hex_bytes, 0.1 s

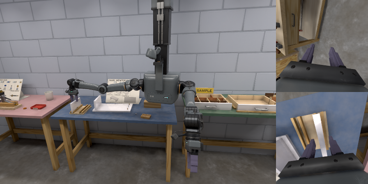R -717 624 1631, 0 100 0, -99 0 15, 46. L 227 567 578, -10 86 -49, 7 50 86, 50. Base. Camera 748, -1 32 95, 100 4 0

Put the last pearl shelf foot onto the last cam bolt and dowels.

8058018C9800800800832800800800800800800776800800800
